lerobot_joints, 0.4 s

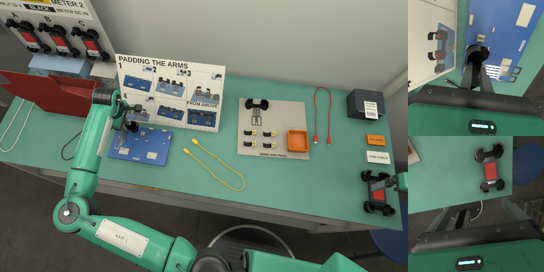R joints 117 66 -92 130 113 -99 66, 403 -280 205, 0 1 -100, 0 -100 -1, 110. L joints 96 83 -93 80 -90 93 -92, 508 688 79, -1 0 -100, -100 -3 1, 17. Torso joints 553. Base. Camera 145 272 996, 38 9 -92, 20 -98 -1
{"right_j1.pos": 116.6, "right_j2.pos": 65.9, "right_j3.pos": -92.2, "right_j4.pos": 129.8, "right_j5.pos": 112.8, "right_j6.pos": -99.0, "right_j7.pos": 65.8, "right_grip.pos": 100, "left_j1.pos": 96.4, "left_j2.pos": 82.9, "left_j3.pos": -93.4, "left_j4.pos": 79.6, "left_j5.pos": -90.0, "left_j6.pos": 93.5, "left_j7.pos": -91.9, "left_grip.pos": 15, "t1.pos": 552.8, "forward.pos": 0.0, "left.pos": 0.0, "turn_left.pos": 0.0}

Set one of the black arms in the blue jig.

{"right_j1.pos": 116.6, "right_j2.pos": 65.9, "right_j3.pos": -92.2, "right_j4.pos": 129.8, "right_j5.pos": 112.8, "right_j6.pos": -99.1, "right_j7.pos": 65.8, "right_grip.pos": 100, "left_j1.pos": 95.0, "left_j2.pos": 83.0, "left_j3.pos": -93.8, "left_j4.pos": 79.7, "left_j5.pos": -89.9, "left_j6.pos": 91.5, "left_j7.pos": -91.8, "left_grip.pos": 0, "t1.pos": 552.8, "forward.pos": 0.0, "left.pos": -0.2, "turn_left.pos": 0.0}
